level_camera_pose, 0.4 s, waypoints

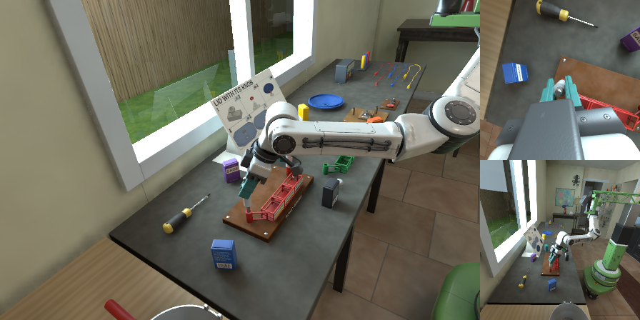R -32 484 594, -45 89 5, 12 0 99, 21. Base. Camera 622, -5 54 84, 100 10 0
R492621399455589505512500599021 B500500500

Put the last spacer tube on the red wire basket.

R492627398455589505512500599000
